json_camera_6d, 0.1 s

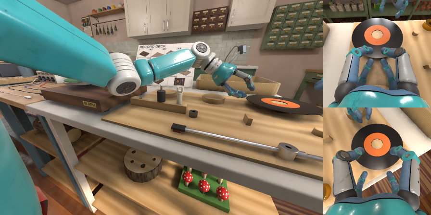R 435 -30 277, -45 37 81, 84 47 26, 76, tips 0 -45 123, 44 0 123, 0 45 123, -45 0 123. L 298 -61 381, 76 64 -12, 3 -23 -97, 28, tips 0 20 123, 20 0 123, 0 -21 123, -20 0 123. Base. Head 40 23. Camera 155, 0 -92 -39
{"right": {"position": [0.435, -0.030, 0.277], "rotation": [0.284, -0.803, 0.523, 0.844, 0.469, 0.261], "gripper": 0.076, "thumb": [0.000, -0.045, 0.123], "index": [0.044, 0.000, 0.123], "middle": [0.000, 0.045, 0.123], "ring": [-0.045, 0.000, 0.123]}, "left": {"position": [0.298, -0.061, 0.381], "rotation": [0.648, -0.737, 0.194, 0.033, -0.228, -0.973], "gripper": 0.028, "thumb": [0.000, 0.020, 0.123], "index": [0.020, 0.000, 0.123], "middle": [0.000, -0.021, 0.123], "ring": [-0.020, 0.000, 0.123]}, "base": [0.000, 0.000, 0.000], "head": [0.701, 0.405]}

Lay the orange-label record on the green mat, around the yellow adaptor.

{"right": {"position": [0.433, -0.016, 0.286], "rotation": [0.284, -0.804, 0.523, 0.844, 0.469, 0.261], "gripper": 0.076, "thumb": [0.000, -0.045, 0.123], "index": [0.045, 0.000, 0.123], "middle": [0.000, 0.045, 0.123], "ring": [-0.045, 0.000, 0.123]}, "left": {"position": [0.301, -0.044, 0.387], "rotation": [0.647, -0.737, 0.194, 0.034, -0.227, -0.973], "gripper": 0.028, "thumb": [0.000, 0.021, 0.124], "index": [0.020, 0.000, 0.123], "middle": [0.000, -0.021, 0.123], "ring": [-0.020, 0.000, 0.123]}, "base": [0.000, 0.000, 0.000], "head": [0.700, 0.405]}
